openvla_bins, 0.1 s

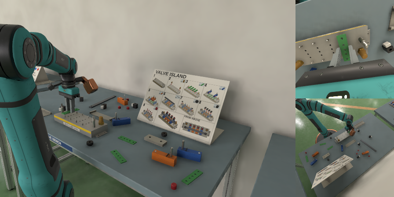R -401 57 1078, -4 95 31, -81 -21 55, 25. Camera 469, 4 -95 -31

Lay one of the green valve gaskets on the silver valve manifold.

127 129 128 128 128 128 31
